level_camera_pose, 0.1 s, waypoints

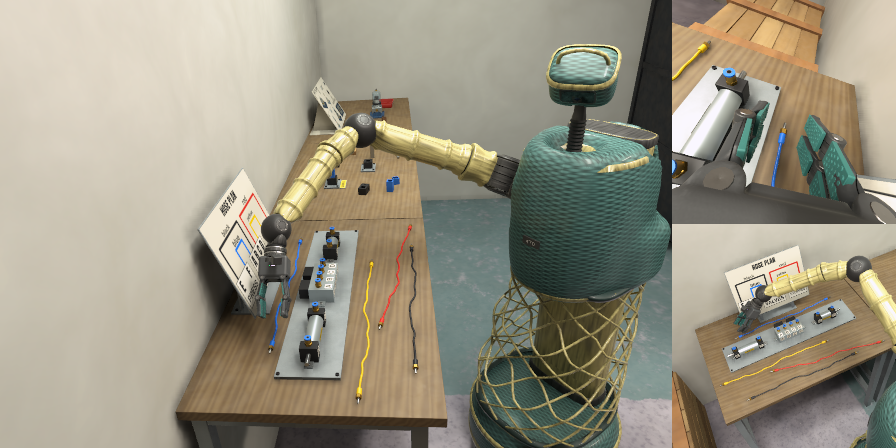R -234 807 1063, -5 69 -72, -100 0 8, 49. Base. Camera 1793, -4 46 89, 100 8 0
R441702516495569428400500508049 B500500500

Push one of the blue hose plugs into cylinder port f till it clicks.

R439709513495569428400501508024
